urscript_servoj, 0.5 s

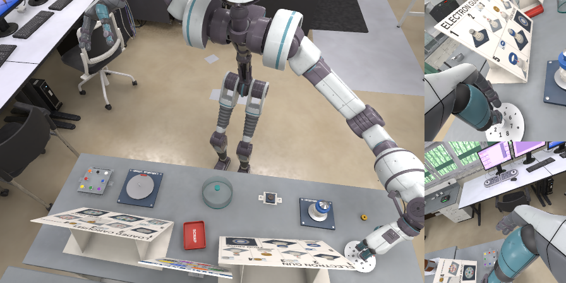R joints 33 124 20 135 -86 81 -17, 507 -363 593, 73 23 -64, 1 -94 -33, 119, tips 21 -14 152, 30 130 154, 6 130 155. L joints 29 59 13 73 82 -80 -53, 607 737 89, 0 0 -100, -85 53 0, 6, tips 21 -45 153, 30 -71 154, 6 -72 154. Torso joints 515. Camera 1058 344 1104, -53 -26 -81, -42 91 -2
servoj([0.5758, 2.1611, 0.3412, 2.3595, -1.5089, 1.4203, -0.2958]) # right
rq_move(0) # right
set_thumb([0.021, -0.014, 0.152]) # right
set_index([0.030, 0.130, 0.154]) # right
set_middle([0.006, 0.130, 0.155]) # right
servoj([0.5133, 1.0258, 0.2332, 1.2692, 1.4273, -1.3948, -0.9305]) # left
rq_move(241) # left
set_thumb([0.021, -0.045, 0.153]) # left
set_index([0.030, -0.071, 0.154]) # left
set_middle([0.006, -0.072, 0.154]) # left
set_torso([0.515])

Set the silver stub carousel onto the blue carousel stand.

servoj([0.5770, 2.1601, 0.3404, 2.3597, -1.5091, 1.4208, -0.2962]) # right
servoj([0.5742, 1.0063, 0.1923, 1.1629, 1.4549, -1.4177, -1.0778]) # left
rq_move(194) # left
set_thumb([0.021, -0.034, 0.153]) # left
set_index([0.030, -0.082, 0.154]) # left
set_middle([0.006, -0.083, 0.154]) # left
